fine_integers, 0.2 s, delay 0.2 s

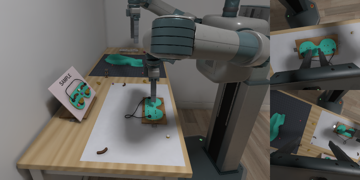R 469 -233 295, 0 1 -100, 0 100 1, 128. L 417 73 67, -4 1 -100, 20 98 0, 28. Base. Camera 621 823 516, -13 -88 -47, -99 15 0
46854,-23268,29548,-13,-31398,-85,12800,41724,7271,6688,-3105,-30821,-45,2784,0,0,0

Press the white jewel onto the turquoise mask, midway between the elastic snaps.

46861,-23213,29545,-13,-31406,-56,12800,40908,20617,6651,-3136,-31065,-126,2784,2,3,0
